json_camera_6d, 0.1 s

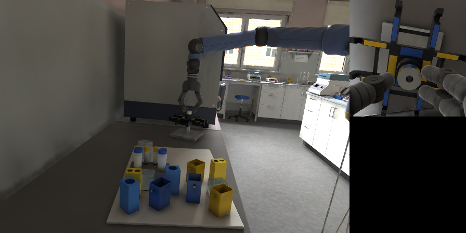R 89 -47 1468, -7 97 24, -95 -14 28, 35, tips 0 -30 176, 15 28 178, -15 27 177. Base. Camera 463, 7 -97 -24
{"arm": {"position": [0.089, -0.047, 1.468], "rotation": [-0.307, 0.205, -0.929, -0.949, -0.139, 0.283], "gripper": 0.035, "thumb": [0.000, -0.030, 0.176], "index": [0.015, 0.028, 0.178], "middle": [-0.015, 0.027, 0.177]}, "base": [0.000, 0.000, 0.000]}

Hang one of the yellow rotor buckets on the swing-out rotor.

{"arm": {"position": [0.092, -0.059, 1.438], "rotation": [-0.228, 0.218, -0.949, -0.971, -0.123, 0.205], "gripper": 0.040, "thumb": [0.000, -0.035, 0.176], "index": [0.015, 0.033, 0.178], "middle": [-0.015, 0.033, 0.177]}, "base": [0.000, 0.000, 0.000]}
